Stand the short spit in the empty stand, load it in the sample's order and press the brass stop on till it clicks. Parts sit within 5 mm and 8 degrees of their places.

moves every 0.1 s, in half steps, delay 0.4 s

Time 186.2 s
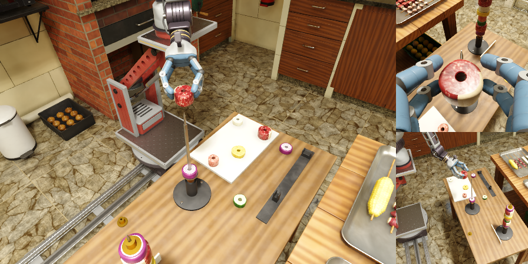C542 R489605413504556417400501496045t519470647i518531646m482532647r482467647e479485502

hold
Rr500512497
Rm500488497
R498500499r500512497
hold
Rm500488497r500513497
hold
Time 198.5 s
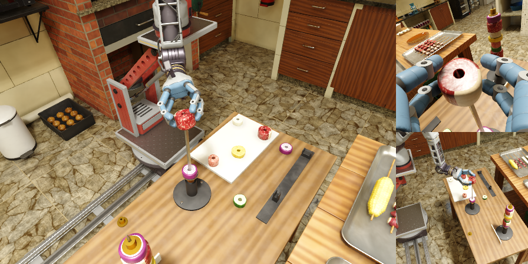C542 R489615397516522404404526490045t519470647i518531646m482531646r482469647e477509476

R500484500m500483497
hold
R501498498r500519495
hold
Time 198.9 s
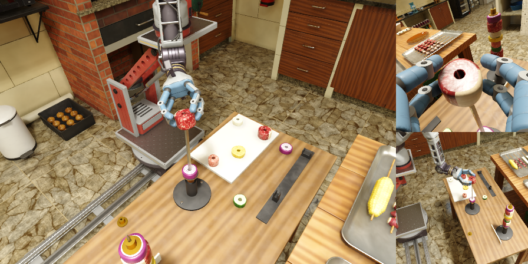C542 R489615397516522404404526490045t519470647i518531646m482531646r482469646e477508476

Rm500481496
hold
R500506500r500518496
R502518501
R503522499m500480496
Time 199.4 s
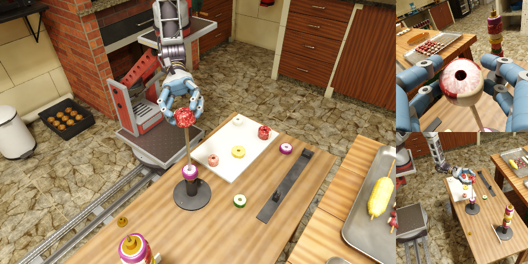C542 R489613397516522404404526490045t519470647i518531646m482532647r482470646e477507478

hold
Rm500481495
hold
hold
R501494503
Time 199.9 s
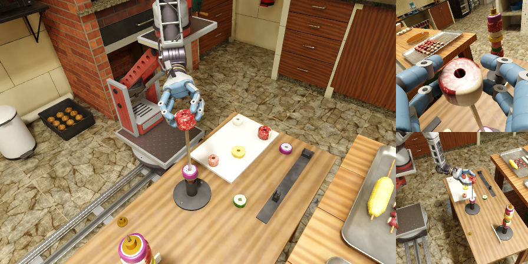C542 R489615396516522404404526490045t519470647i518531646m482532647r482469646e477509476

R500484504
R501484503
hold
R500498500
